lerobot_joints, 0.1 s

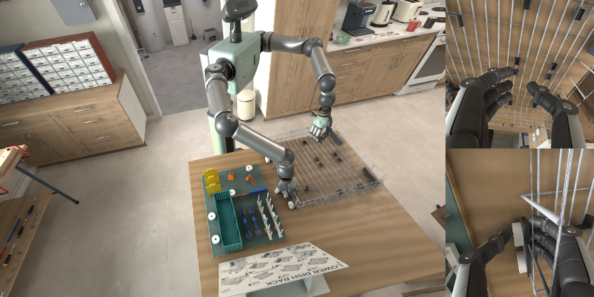R joints 87 53 -116 75 -54 9 68, 589 -414 31, 11 11 -99, 67 72 16, 28, tips 0 -23 145, 23 22 146, 0 22 146, -23 22 147. L joints 96 -1 -106 64 -67 7 30, 633 -72 164, 17 -13 -98, 61 79 0, 21, tips 0 20 145, 23 -19 146, 0 -18 146, -23 -18 147. Torso joints 836. Base. Camera 677 -986 1014, -43 51 -75, 83 55 -10
{"right_j1.pos": 87.5, "right_j2.pos": 52.9, "right_j3.pos": -116.1, "right_j4.pos": 74.9, "right_j5.pos": -53.9, "right_j6.pos": 8.9, "right_j7.pos": 67.7, "right_grip.pos": 22, "right_thumb_x.pos": 0.0, "right_thumb_y.pos": -23.0, "right_thumb_z.pos": 144.8, "right_index_x.pos": 23.0, "right_index_y.pos": 21.9, "right_index_z.pos": 146.4, "right_middle_x.pos": 0.0, "right_middle_y.pos": 22.2, "right_middle_z.pos": 146.4, "right_ring_x.pos": -23.0, "right_ring_y.pos": 22.4, "right_ring_z.pos": 146.8, "left_j1.pos": 96.3, "left_j2.pos": -1.1, "left_j3.pos": -106.4, "left_j4.pos": 64.4, "left_j5.pos": -66.7, "left_j6.pos": 6.7, "left_j7.pos": 30.4, "left_grip.pos": 17, "left_thumb_x.pos": 0.0, "left_thumb_y.pos": 20.2, "left_thumb_z.pos": 144.9, "left_index_x.pos": 23.0, "left_index_y.pos": -18.7, "left_index_z.pos": 146.4, "left_middle_x.pos": 0.0, "left_middle_y.pos": -18.5, "left_middle_z.pos": 146.4, "left_ring_x.pos": -23.0, "left_ring_y.pos": -18.4, "left_ring_z.pos": 146.7, "t1.pos": 836.2, "forward.pos": 0.0, "left.pos": 0.0, "turn_left.pos": 0.0}

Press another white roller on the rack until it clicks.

{"right_j1.pos": 87.4, "right_j2.pos": 52.6, "right_j3.pos": -116.1, "right_j4.pos": 74.4, "right_j5.pos": -53.9, "right_j6.pos": 9.0, "right_j7.pos": 67.6, "right_grip.pos": 22, "right_thumb_x.pos": 0.0, "right_thumb_y.pos": -22.7, "right_thumb_z.pos": 144.3, "right_index_x.pos": 23.0, "right_index_y.pos": 21.5, "right_index_z.pos": 146.1, "right_middle_x.pos": 0.0, "right_middle_y.pos": 22.5, "right_middle_z.pos": 146.5, "right_ring_x.pos": -23.0, "right_ring_y.pos": 22.5, "right_ring_z.pos": 146.7, "left_j1.pos": 96.3, "left_j2.pos": -1.1, "left_j3.pos": -106.5, "left_j4.pos": 64.4, "left_j5.pos": -66.7, "left_j6.pos": 6.7, "left_j7.pos": 30.4, "left_grip.pos": 17, "left_thumb_x.pos": 0.0, "left_thumb_y.pos": 20.1, "left_thumb_z.pos": 145.3, "left_index_x.pos": 23.0, "left_index_y.pos": -18.8, "left_index_z.pos": 146.3, "left_middle_x.pos": 0.0, "left_middle_y.pos": -18.5, "left_middle_z.pos": 146.2, "left_ring_x.pos": -23.0, "left_ring_y.pos": -18.3, "left_ring_z.pos": 146.7, "t1.pos": 836.2, "forward.pos": 0.1, "left.pos": 0.0, "turn_left.pos": 0.0}
